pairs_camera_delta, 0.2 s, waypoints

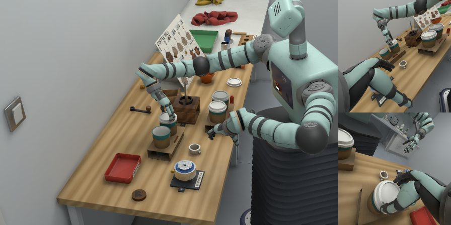R -6 9 1937, 17 80 58, 51 43 -75, 64, tips 13 1 105, 18 77 105, 3 79 105. L 210 104 1715, 24 62 74, 84 25 -48, 81, tips 12 11 103, 18 -89 104, 3 -90 105. Base. Camera 1182, -6 -84 -54

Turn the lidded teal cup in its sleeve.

R: position x=+0 y=-4 z=-2 rotation rx=+0.2 ry=+5.5 rz=+3.6 grip=-15 thumb thumb_x=+0 thumb_y=+15 thumb_z=+0 index index_x=+0 index_y=-9 index_z=+1 middle middle_x=+0 middle_y=-6 middle_z=+0 | L: position x=+0 y=+0 z=+0 rotation rx=-0.1 ry=+0.0 rz=+0.0 thumb thumb_x=+0 thumb_y=+0 thumb_z=+0 index index_x=+0 index_y=-1 index_z=+0 middle middle_x=+0 middle_y=-1 middle_z=+0 | base forward=+0 left=+0 turn_left=+0.0
